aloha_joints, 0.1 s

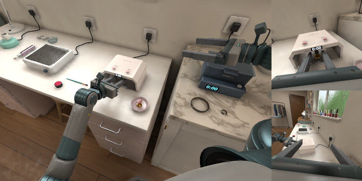R joints 70 112 -85 131 5 8 -97, 500 -444 278, 86 45 -25, 45 -89 -5, 128. L joints 25 -1 -37 101 -154 56 -9, 663 -163 47, 57 -71 -41, -78 -62 0, 44. Torso joints 630. Camera 137 -22 592, 59 -27 -76, -40 -91 1
[0.442, -0.009, -0.642, 1.769, -2.693, 0.970, -0.158, 0.34, 1.217, 1.951, -1.479, 2.288, 0.080, 0.132, -1.688, 1.00, 0.630]

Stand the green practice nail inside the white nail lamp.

[0.399, 0.063, -0.618, 1.945, -2.673, 1.064, -0.121, 0.34, 1.217, 1.952, -1.479, 2.288, 0.080, 0.132, -1.688, 1.00, 0.630]
